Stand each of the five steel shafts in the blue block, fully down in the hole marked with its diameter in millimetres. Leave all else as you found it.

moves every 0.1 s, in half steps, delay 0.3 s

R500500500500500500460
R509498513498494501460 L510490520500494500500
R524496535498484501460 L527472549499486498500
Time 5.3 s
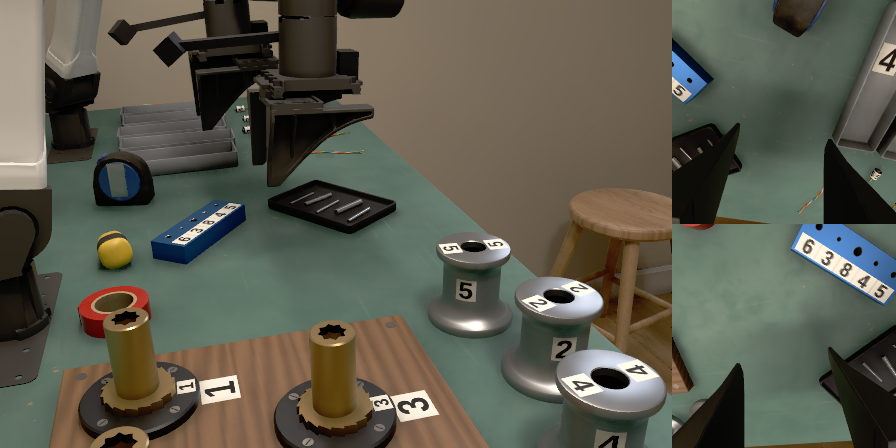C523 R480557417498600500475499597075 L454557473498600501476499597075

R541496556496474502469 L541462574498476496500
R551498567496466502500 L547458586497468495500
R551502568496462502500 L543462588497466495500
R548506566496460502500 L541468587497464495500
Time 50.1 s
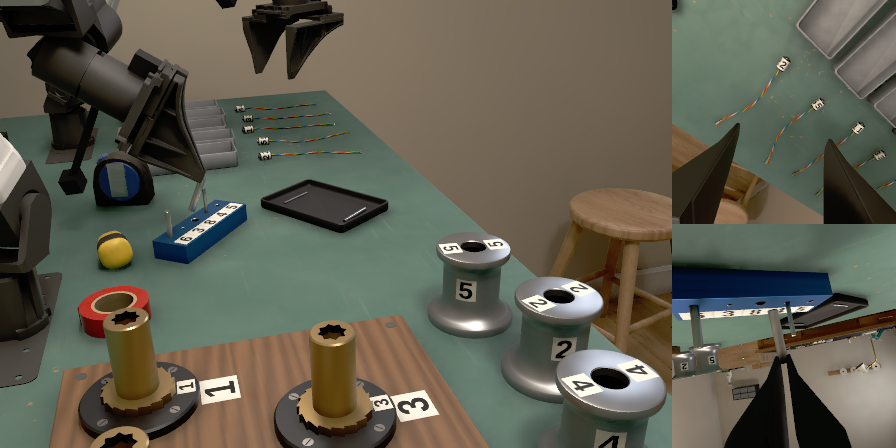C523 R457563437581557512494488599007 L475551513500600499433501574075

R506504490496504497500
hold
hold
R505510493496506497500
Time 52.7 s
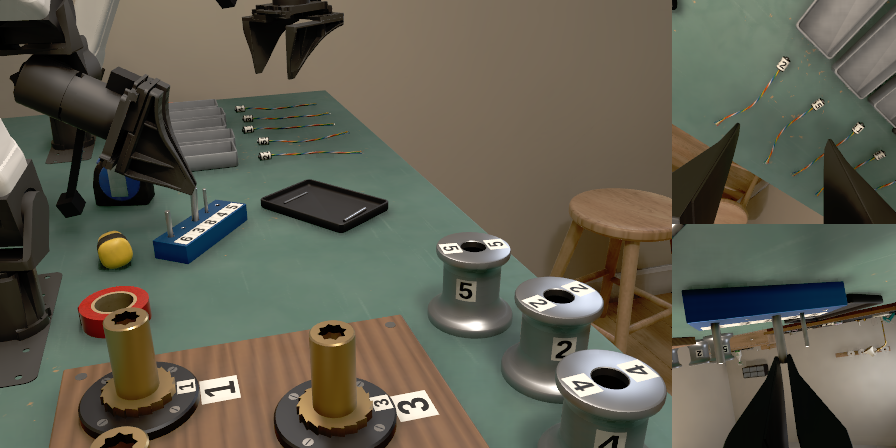C523 R454567435587549504501490600008 L475551513500600499433501574075

hold
hold
R494512501499500503500
R492520497
R497524495498500501500
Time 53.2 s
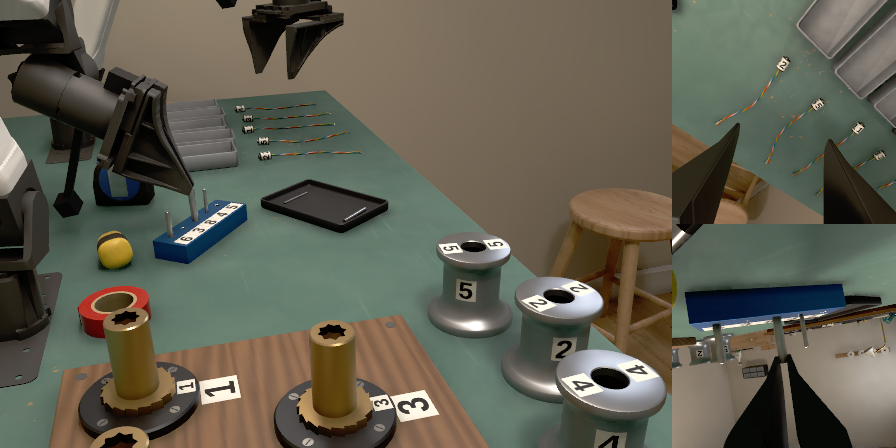C523 R453567435587550504501491600008 L475551513500600499433501574075

R501526493496502502509
R501524493496502502509
R499520494496500502509
hold
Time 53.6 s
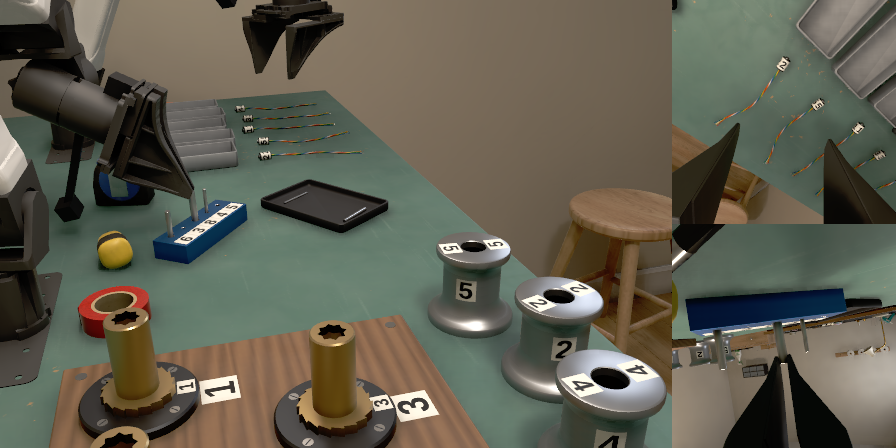C523 R453569435587549504501491600008 L475551513500600499433501574075

hold
hold
hold
hold
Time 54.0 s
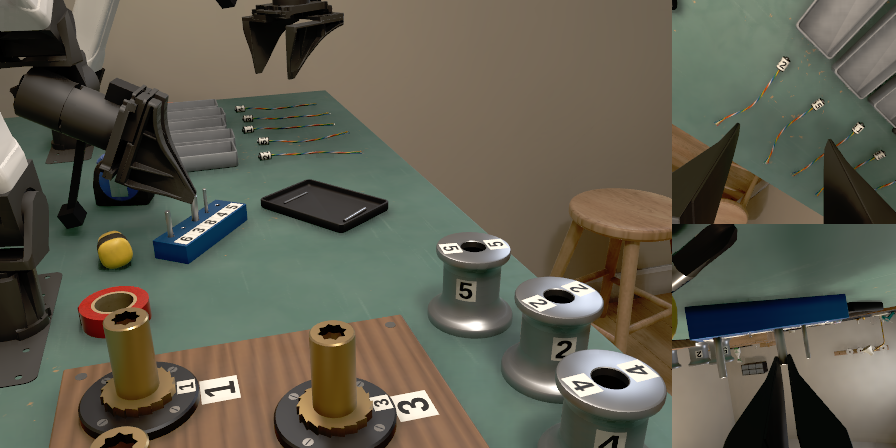C523 R454570435588548503501491600008 L475551513500600499433501574075

R496516493498500505510
hold
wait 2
R504494503499498507500
R514468511499494512500
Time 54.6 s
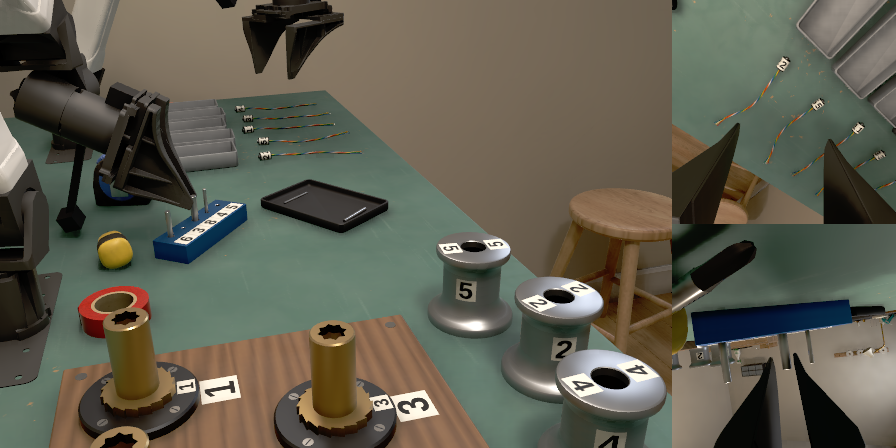C523 R454571434588548503501492600018 L475551513500600499433501574075

R529452519497488517500
R540452527496480524500
R549466527492476529495
R552478524487474529500
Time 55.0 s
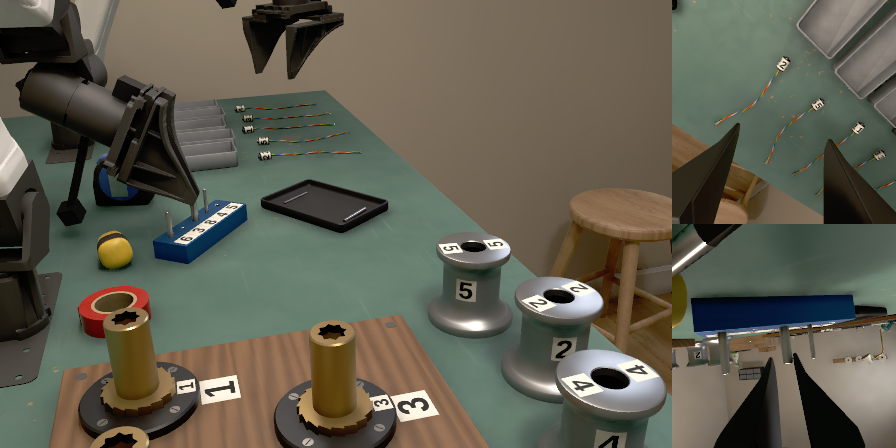C523 R456568434586551504499495600018 L475551513500600499433501574075

R552486524486474529500
R551490522486474529500
R552494519486476531500
R548498512486476531500
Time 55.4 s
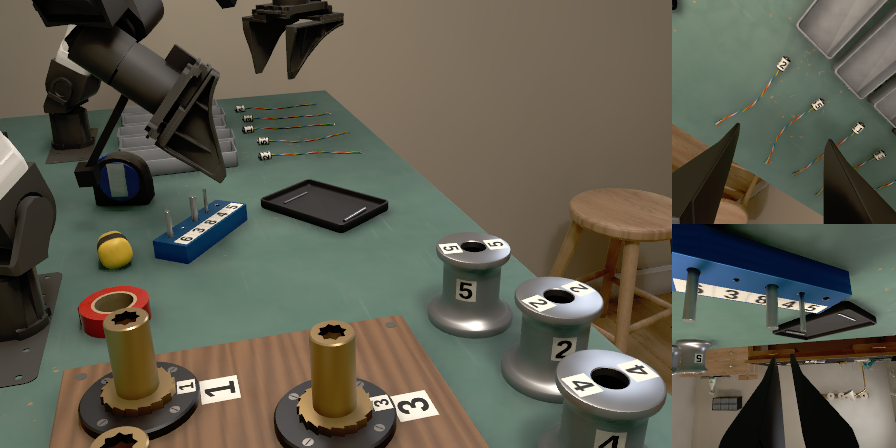C523 R465563437574566511484502599013 L475551513500600499433501574075

R545500509485476532500
R543504510482476531500
R544508512482476531500
R543510510482478531500
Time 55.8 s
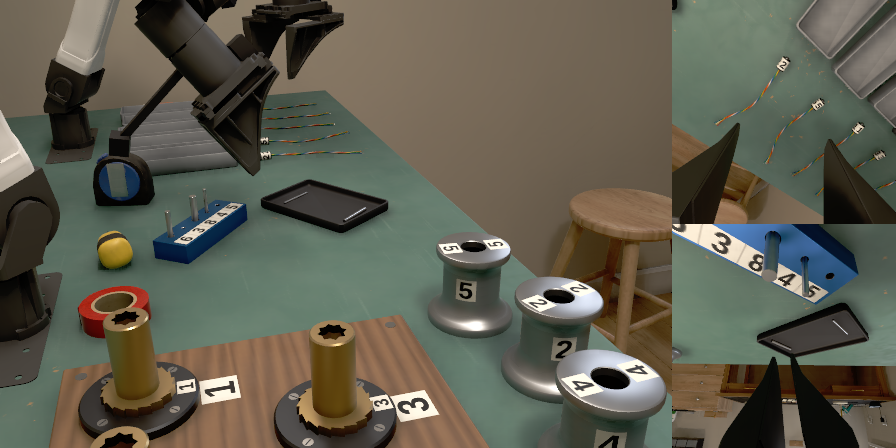C523 R473562440560578515468506595013 L475551513500600499433501574075

R542510508483478533500
R543510510483476533500
R545510509485476532500
R547510510484476530500
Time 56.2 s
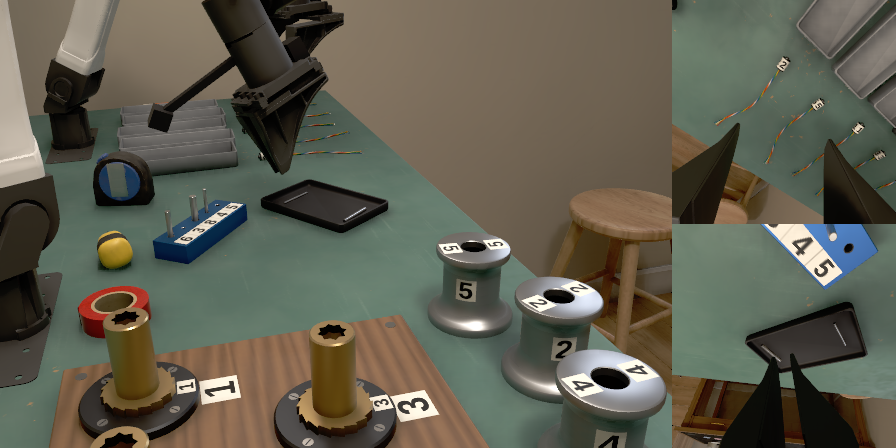C523 R481564443542590514453508588013 L475551513500600499433501574075

R549512509483476533500
R551518508483474533500
R551524508481474534500
R552532510483476533500
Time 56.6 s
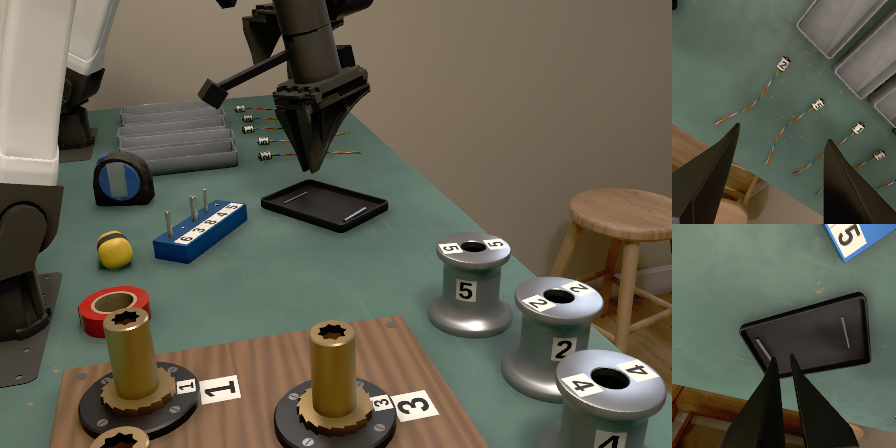C523 R491566445519598508437506577013 L475551513500600499433501574075

R547540510484480530500
R538546506489486523500
R524542499493492517500
R509526496495496512500
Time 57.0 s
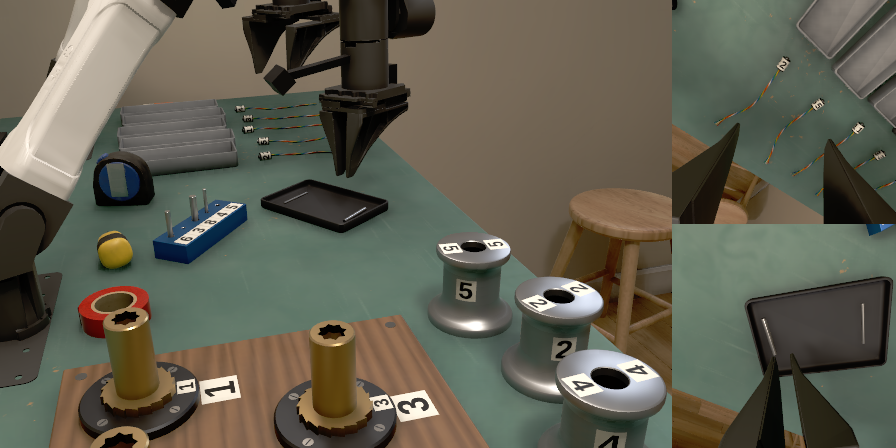C523 R500569448502600501425501567013 L475551513500600499433501574075

hold
hold
hold
R497508495498500505500
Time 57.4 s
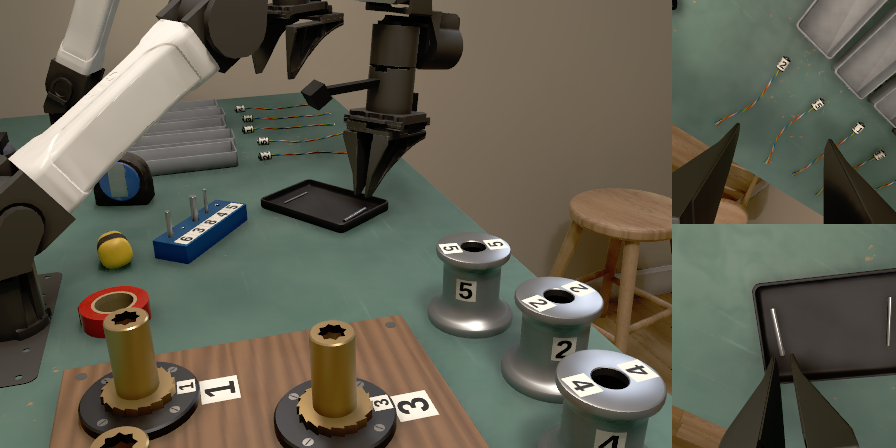C523 R506575449493600495421497562013 L475551513500600499433501574075

R495514494496500506500
R495518494495500509500
R494520492
R493518490495500509500
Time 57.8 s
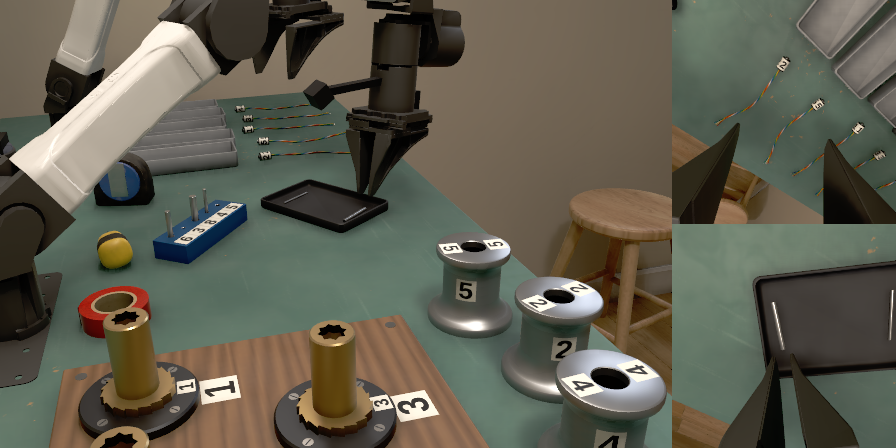C523 R506576449492600495421497562013 L475551513500600499433501574075

R489518487494500510500
R490520489
R490514489
R491508491
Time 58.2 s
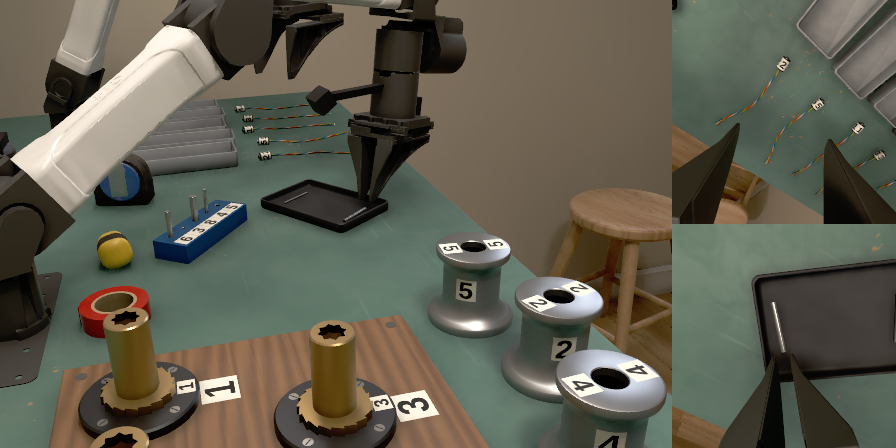C523 R506578449492599494421497562013 L475551513500600499433501574075

R491508491497500508487
hold
hold
R493506490496500506500
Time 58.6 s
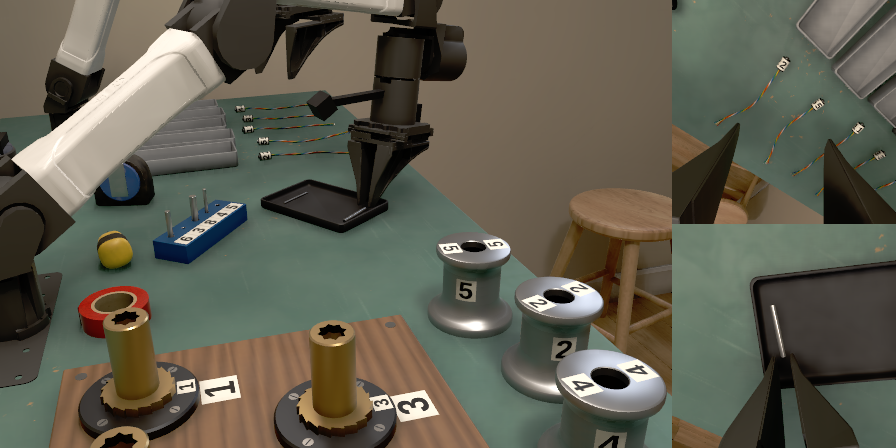C523 R506579449490599493421496562013 L475551513500600499433501574075

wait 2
R494490492499500503513
R495474494500500500500
R493474490
R489476487499500503500
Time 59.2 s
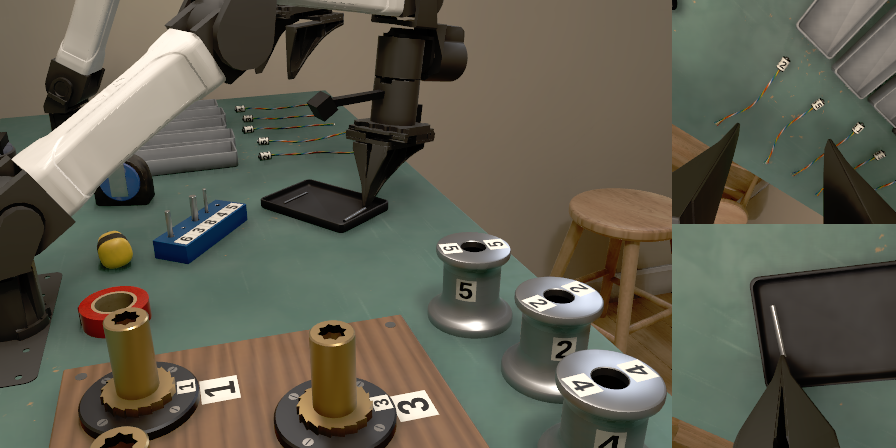C523 R506579449490599493422496562000 L475551513500600499433501574075

R487480486
R487482486499500503500
R490484489499500503500
hold
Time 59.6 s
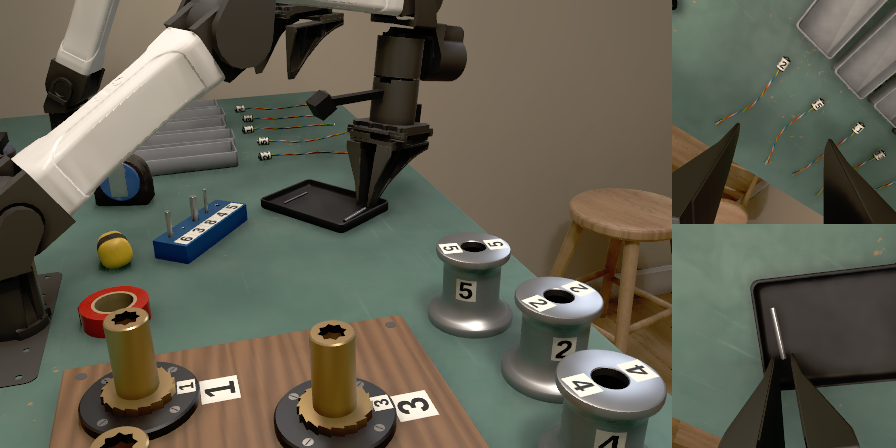C523 R506579448490599493422496562013 L475551513500600499433501574075

hold
R496496493499500503500
R495506489496502506500
R494512487
R494516487495500509500
R492520488
R490520489494500510500
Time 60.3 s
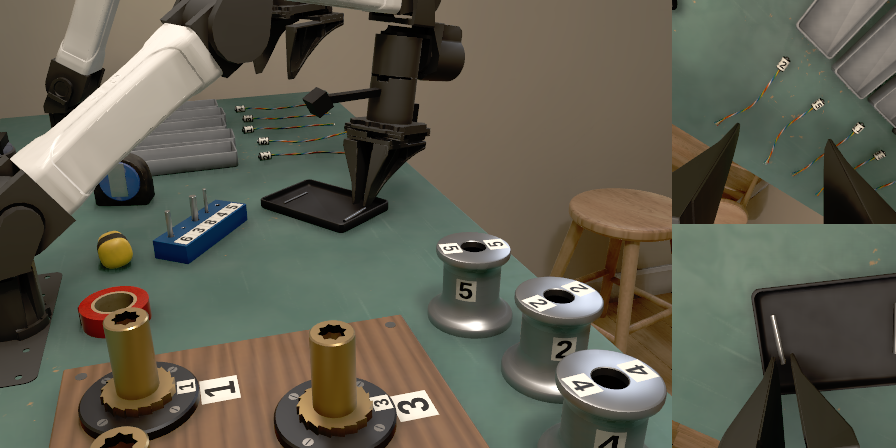C523 R504579447488599492422496562013 L475551513500600499433501574075

hold
hold
hold
R491508491496502506487
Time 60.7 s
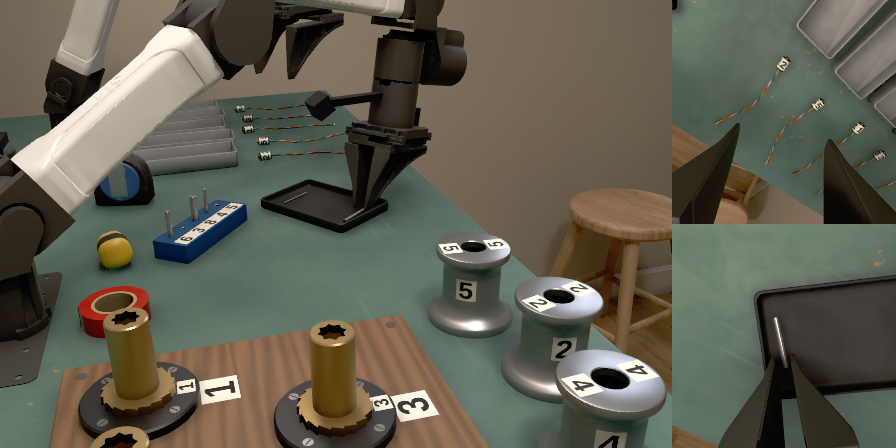C523 R504580446487599492422495562013 L475551513500600499433501574075

hold
hold
hold
hold
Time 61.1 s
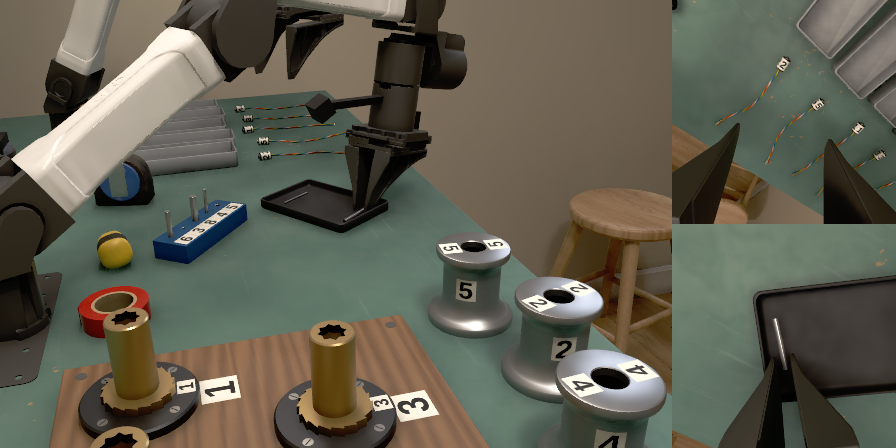C523 R504580446487599491422495562007 L475551513500600499433501574075

hold
hold
R487474497504506494500
R483444502509514482500
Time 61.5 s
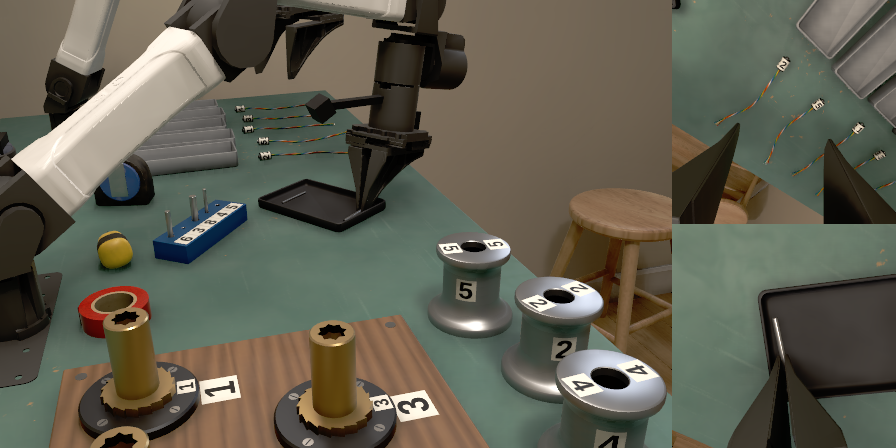C523 R504580446487599491422495562004 L475551513500600499433501574075

R478426500517520471500
R477422507523524464500
R468436507522524463500
R462452505521524465500
R457468499518524469500
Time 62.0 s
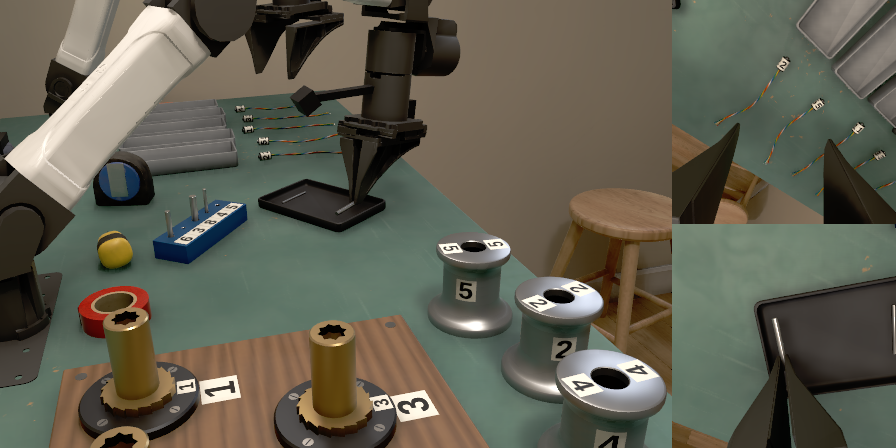C523 R502577446490599493425497566004 L475551513500600499433501574075

R458476496517526471500
R458480496516526470500
R459480498518526469500
R458482501520526468500
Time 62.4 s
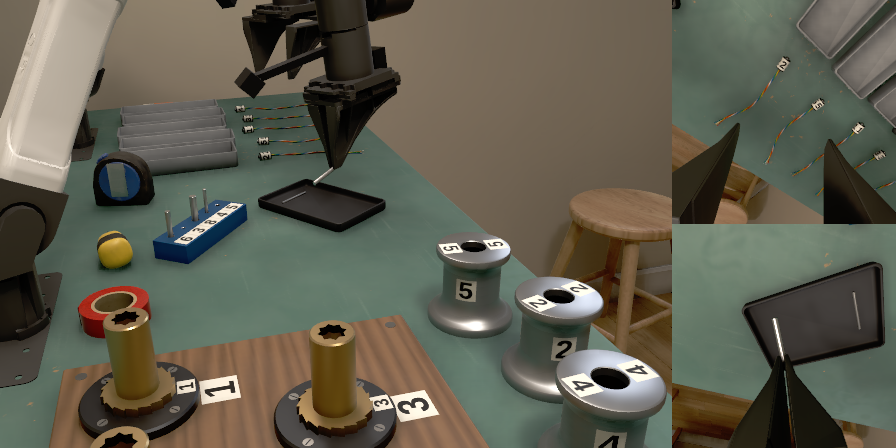C523 R495565447515598509438503578004 L475551513500600499433501574075

R461482502522526467500
R462484503522526467500
R462486501520526468500
R458490501518526469500
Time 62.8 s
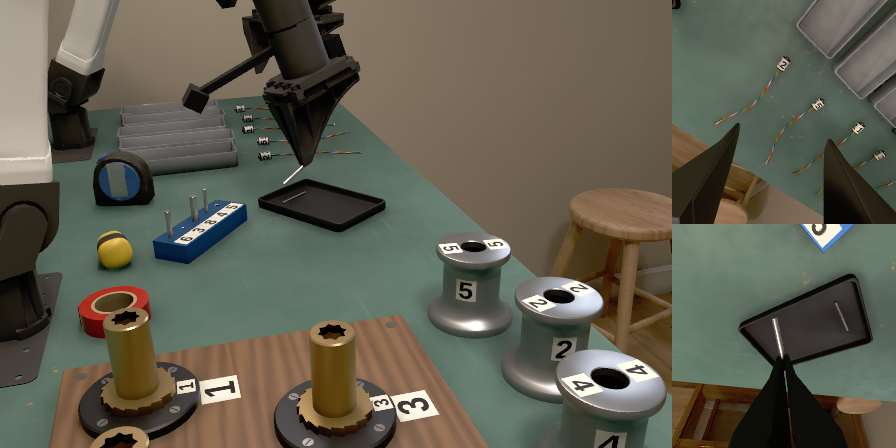C523 R488563446532594514450504587004 L475551513500600499433501574075

R454492498518526469500
R450496498520526468500
R446498500520526468500
R441506498518526469500
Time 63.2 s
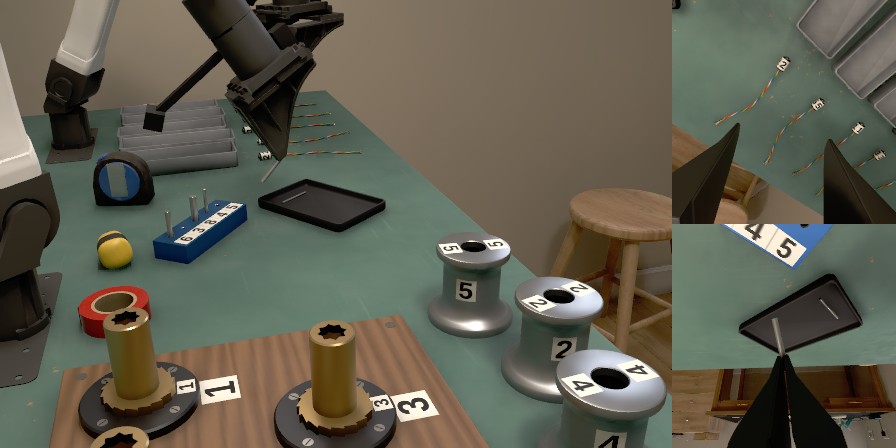C523 R479560447555582518468500595004 L475551513500600499433501574075

R439514494517524471500
R450522493512516479500
R465526493
R479518495
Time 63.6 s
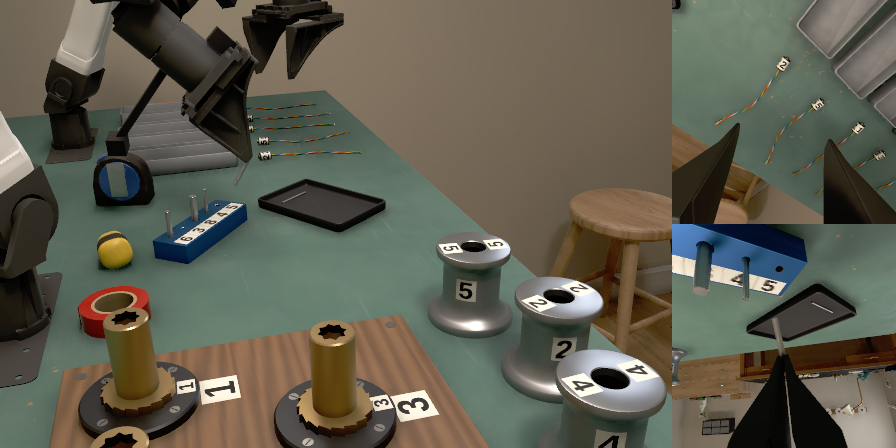C523 R469560446571568515484495599004 L475551513500600499433501574075

R492510497500502496500
hold
hold
R505506502500500500500
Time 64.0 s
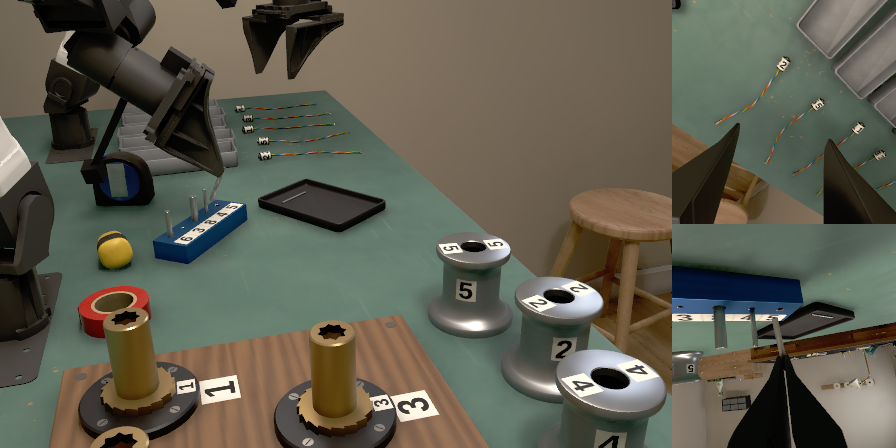C523 R461564445578561513490491599004 L475551513500600499433501574075

R508510507
R510510506
R512510501498502496500
hold
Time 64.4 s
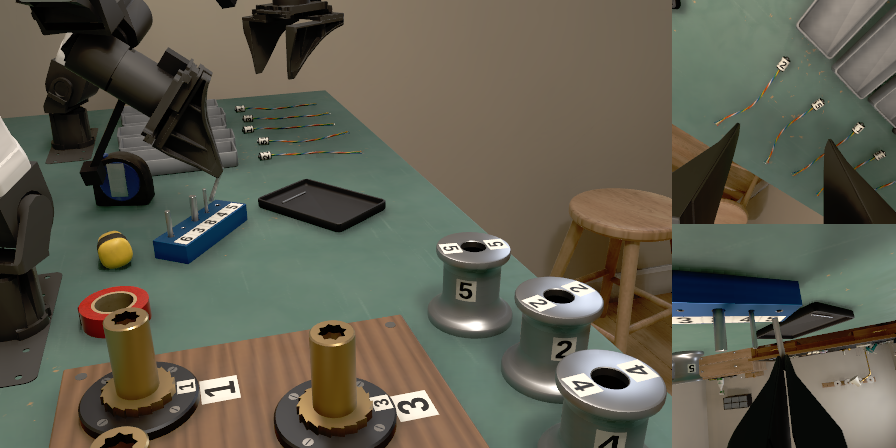C523 R461565446578561513491490599004 L475551513500600499433501574075

hold
hold
R504510494493500499500
R505516491490498498500
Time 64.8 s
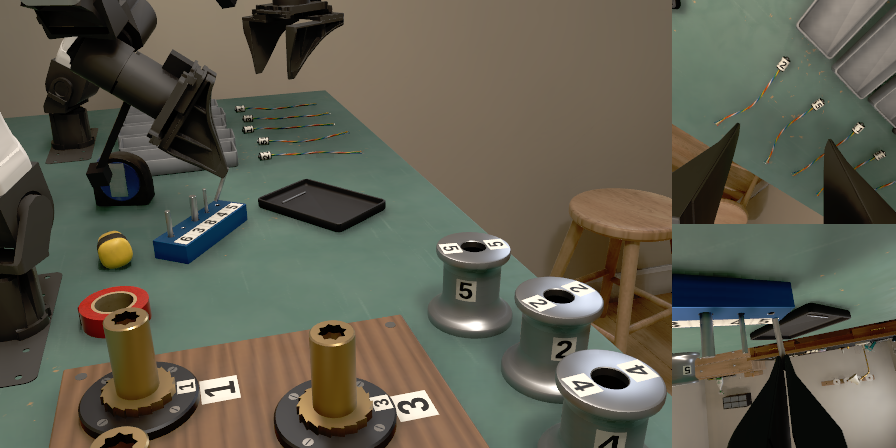C523 R462565447579560514491490599004 L475551513500600499433501574075

R507516492490500498500
R510512493492502497500
hold
hold
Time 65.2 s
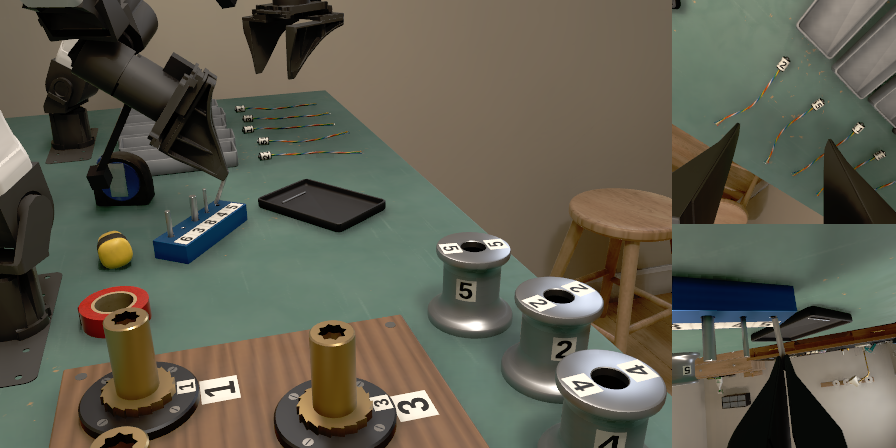C523 R462567447579560513490492599004 L475551513500600499433501574075

R500512491494500501509
R496516488493498504509
R493514490496498497509
R488512490499498489509
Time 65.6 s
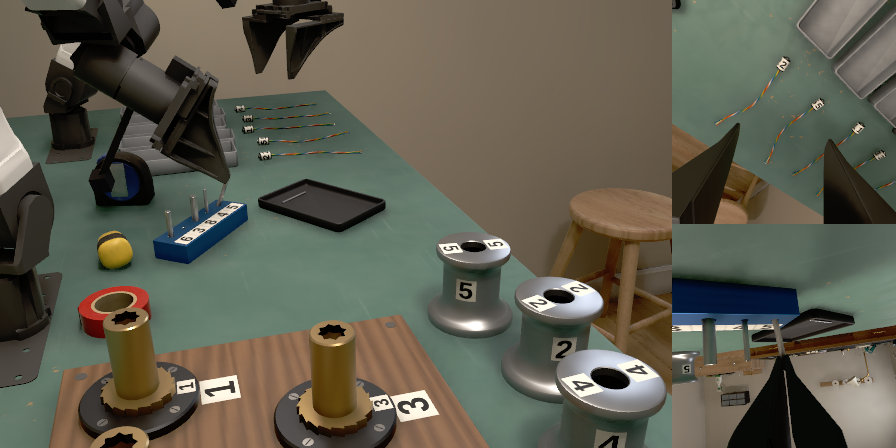C523 R463567447579560512490493599004 L475551513500600499433501574075

R488514488501498484509
R486516489498498483509
R485516487496498491509
R480516487496496500509
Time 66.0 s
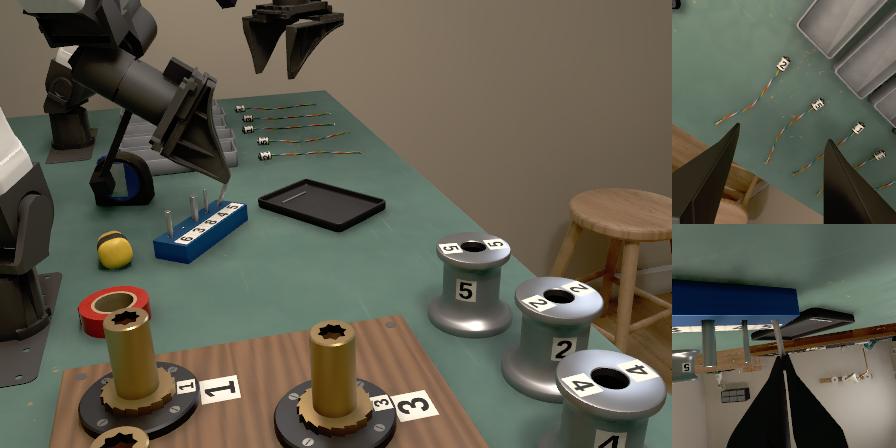C523 R462567447581557513490492599004 L475551513500600499433501574075

R480514487495496503509
R478514486495498503509
R480512487496498502509
R485510487496498502509
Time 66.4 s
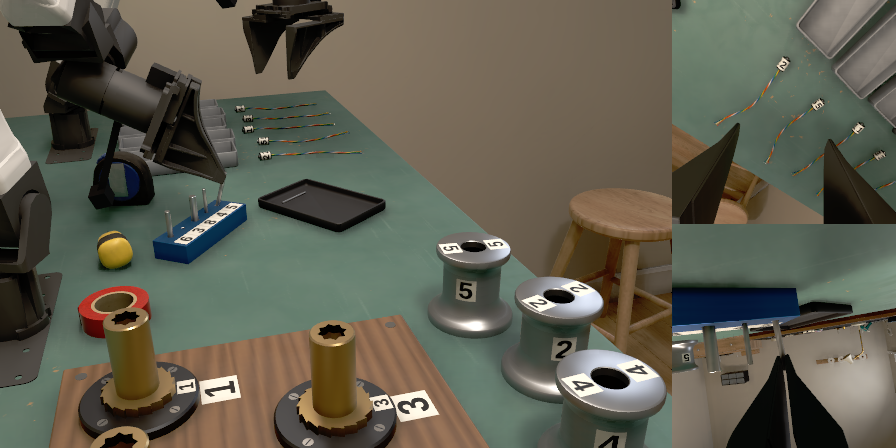C523 R461567447586549514489491599005 L475551513500600499433501574075

R489510487496498502509
R489510487495498504509
R492510488495498504509
R492510488493498504509
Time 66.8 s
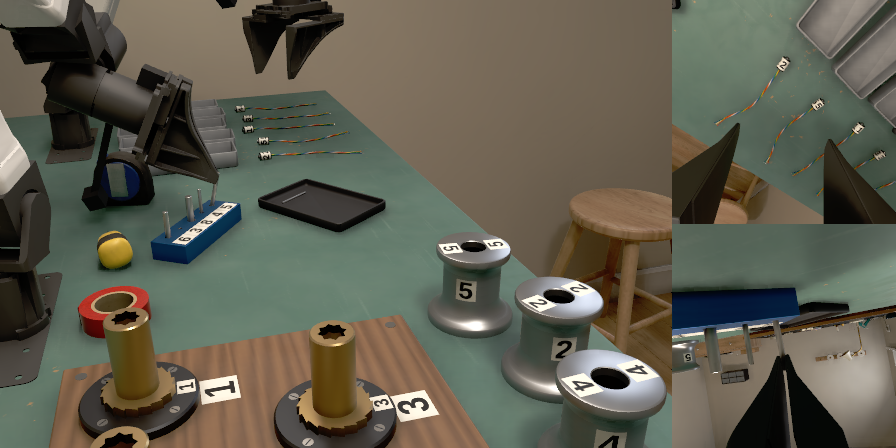C523 R459567446587548515489489599005 L475551513500600499433501574075

R492510488493498504509
R493510490495498503509
R493510490493498504509
R493510490493498504509
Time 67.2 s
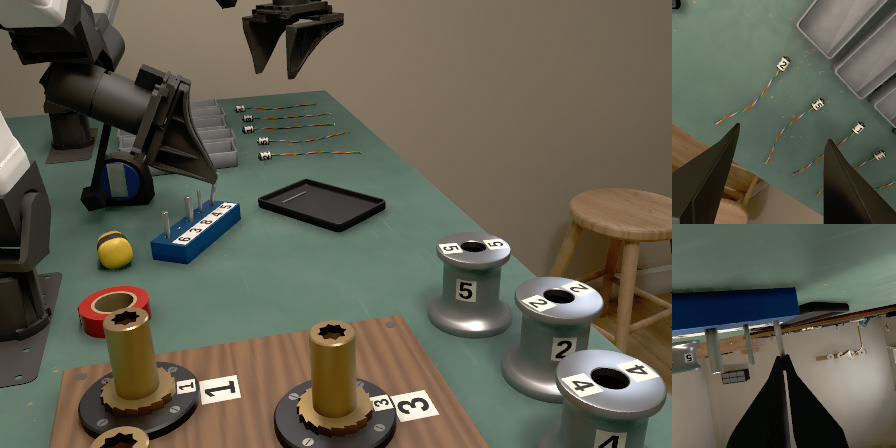C523 R458567446587548515489489599005 L475551513500600499433501574075

R493510490493498504509
R493510490493498504509
R496512491495498503509
R497512495495500504509
R500516496495500504509
R500518496495498504509
R500518496495498504509
R498518496495500504509
R497518495495500504509
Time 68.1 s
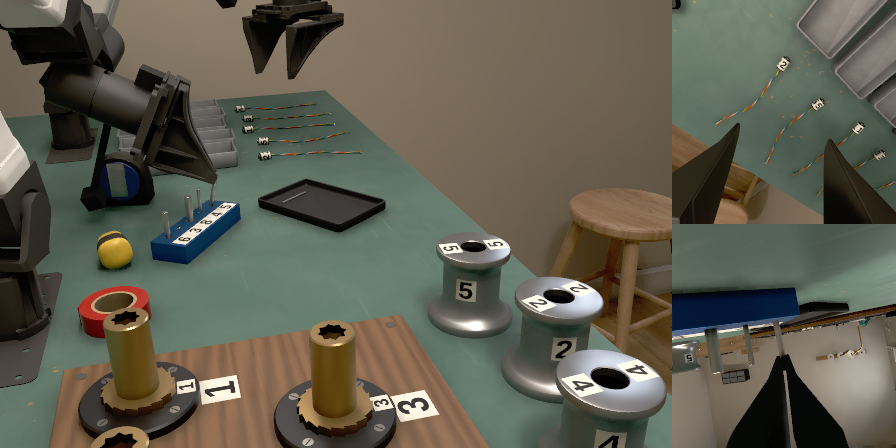C523 R459567446587548514490489599005 L475551513500600499433501574075

R497518495496500506509
R496518495496500506509
R496518495496500506509
R496518495496500506509
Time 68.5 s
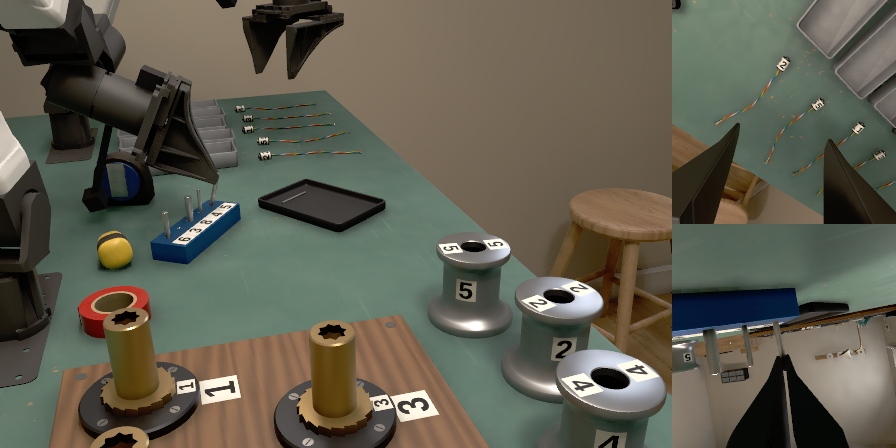C523 R459567446587547514490489599005 L475551513500600499433501574075

R496518495495498507509
R496518495495498507509
R496518495496500506509
R496518495496500506509
R496518495496500506509
R493516495495498507509
R489514496495498507509
R485514496495498507509
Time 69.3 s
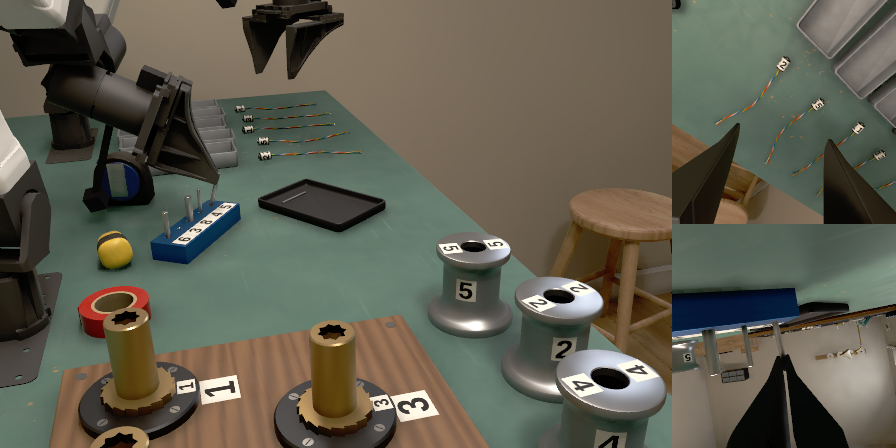C523 R459567446587547514490489599005 L475551513500600499433501574075

R482516495495498507509
R479514497495496507509
R476514496495496507509
R476512496495498507509
R479510497494498505509
R481510498495498504509
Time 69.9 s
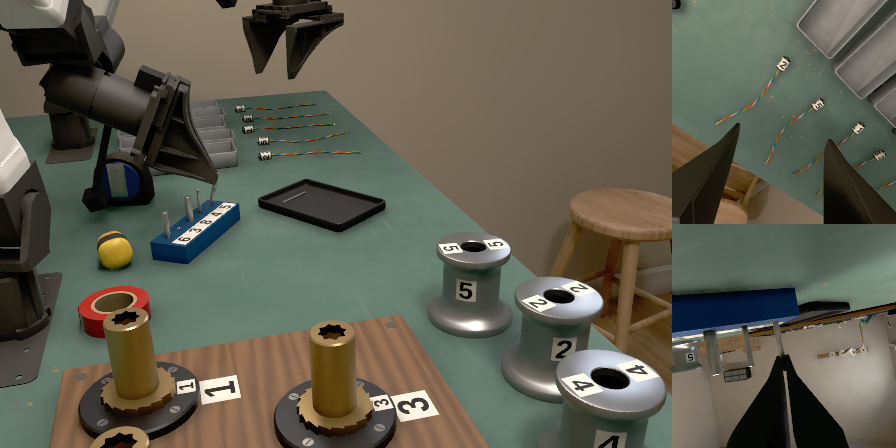C523 R458567447587547514490488599005 L475551513500600499433501574075

R486508498495496504509
R488508499496498506509
R490508498
hold
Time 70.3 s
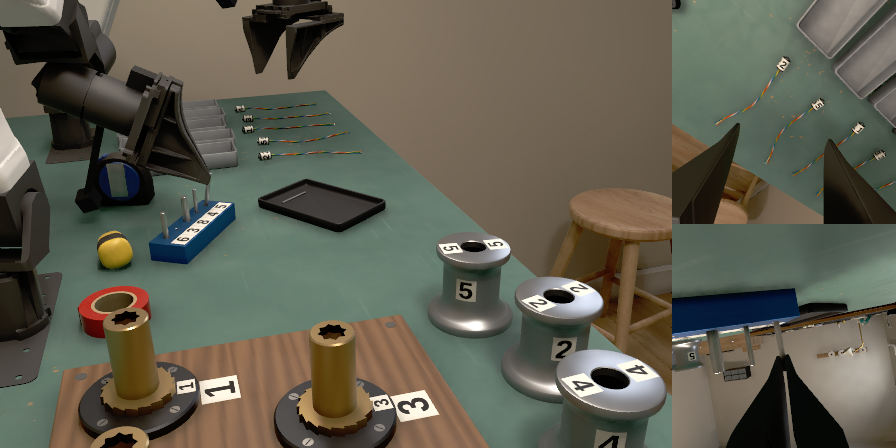C523 R456568446587547514491489599005 L475551513500600499433501574075

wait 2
R496512495495498504500
R500516496495500504500
R501516497
R501514497498500505500
hold
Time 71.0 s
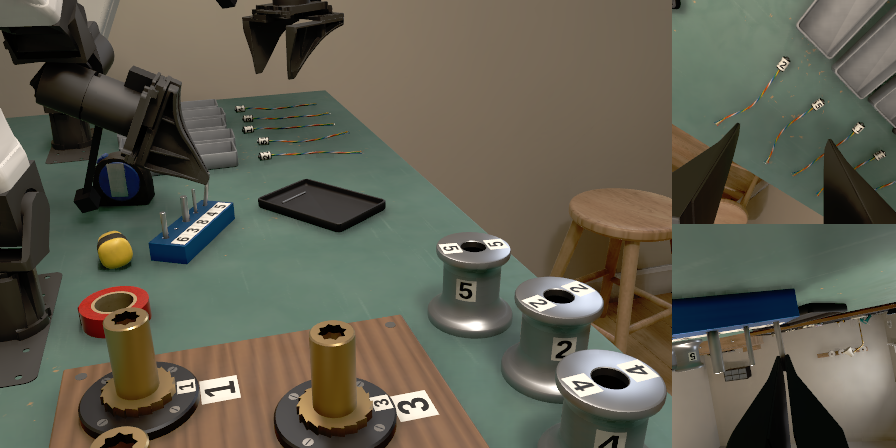C523 R456568446587547513491489599005 L475551513500600499433501574075

hold
hold
R493514499496500506500
R489514501496498506500
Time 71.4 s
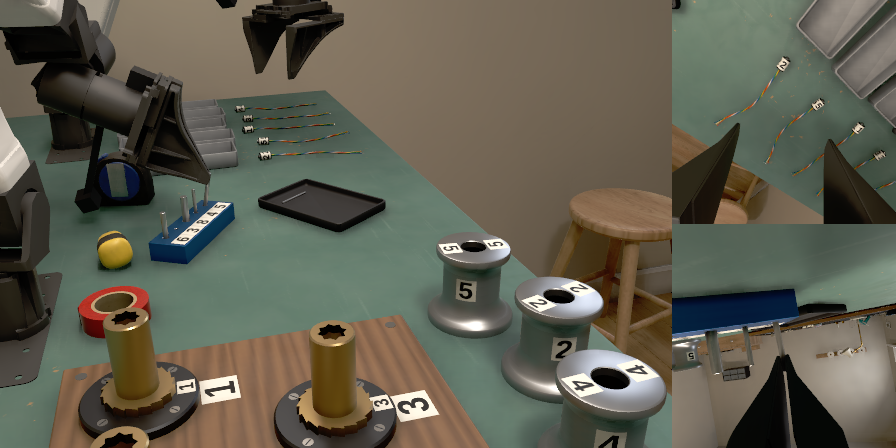C523 R457568446587547513491489599005 L475551513500600499433501574075

R487512500495498507500
R486512498
R484512499
R481512498498498505500
R479510499
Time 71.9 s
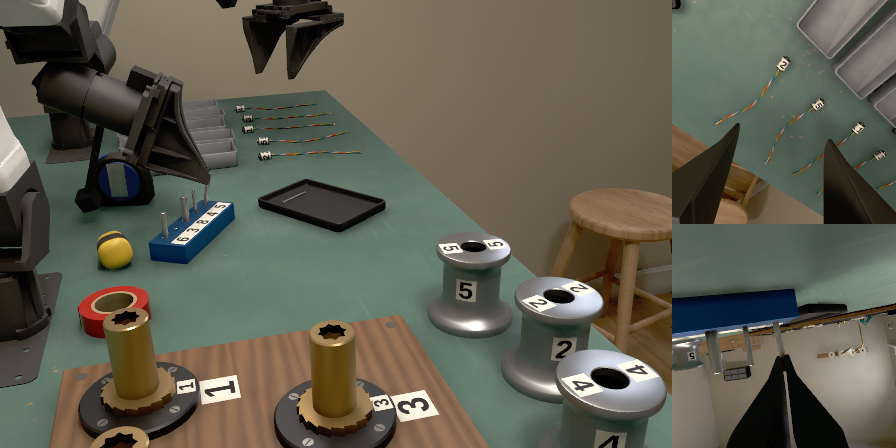C523 R456568447587547513491489599005 L475551513500600499433501574075

R481508498498498505500
hold
R488506499
hold
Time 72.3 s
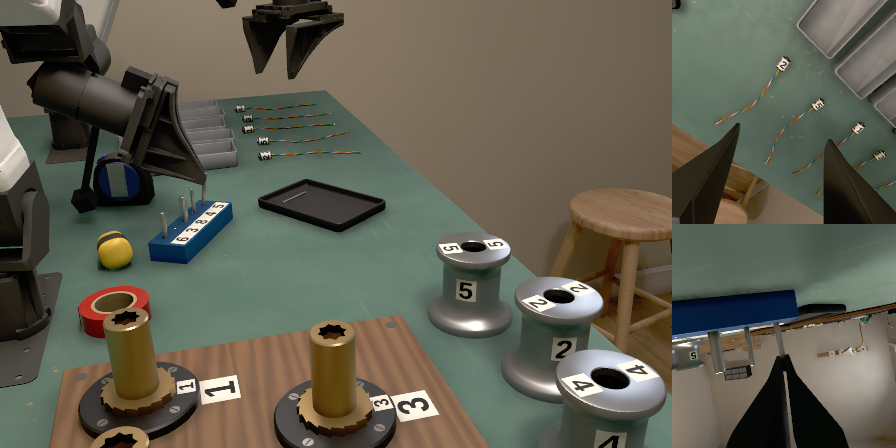C523 R455568446587547513491489599005 L475551513500600499433501574075

R491506500
hold
R488510499
R485512501496498506500
